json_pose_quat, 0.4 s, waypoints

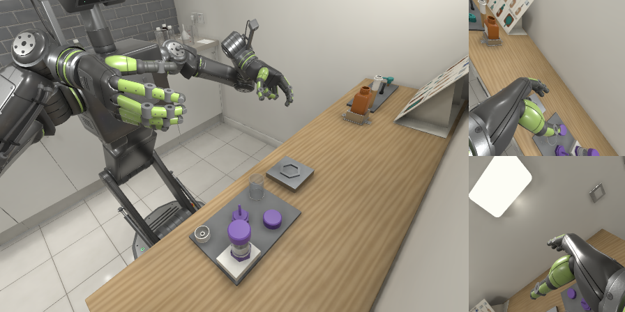R 499 -119 1314, 55 80 -22, 81 -58 -11, 96, tips 15 -12 123, 21 106 124, 4 106 125, -13 107 122, -28 104 102. L 486 224 1139, 60 -65 -46, -57 -76 32, 75, tips 15 -2 124, 24 -92 125, 6 -92 125, -10 -40 65, -21 -39 59. Base. Camera 801 -327 1452, -51 57 -64, 78 63 -7
{"right": {"position": [0.499, -0.119, 1.314], "rotation": [0.322, -0.709, -0.324, -0.537], "gripper": 0.096, "thumb": [0.015, -0.012, 0.123], "index": [0.021, 0.106, 0.124], "middle": [0.004, 0.106, 0.125], "ring": [-0.013, 0.107, 0.122], "little": [-0.028, 0.104, 0.102]}, "left": {"position": [0.486, 0.224, 1.139], "rotation": [0.292, 0.834, -0.189, 0.428], "gripper": 0.075, "thumb": [0.015, -0.002, 0.124], "index": [0.024, -0.092, 0.125], "middle": [0.006, -0.092, 0.125], "ring": [-0.010, -0.040, 0.065], "little": [-0.021, -0.039, 0.059]}, "base": [0.000, 0.000, 0.000]}

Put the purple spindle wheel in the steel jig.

{"left": {"position": [0.495, 0.159, 1.093], "rotation": [0.274, 0.834, -0.389, 0.279], "thumb": [0.015, -0.001, 0.124], "ring": [-0.010, -0.040, 0.066], "little": [-0.021, -0.039, 0.060]}}
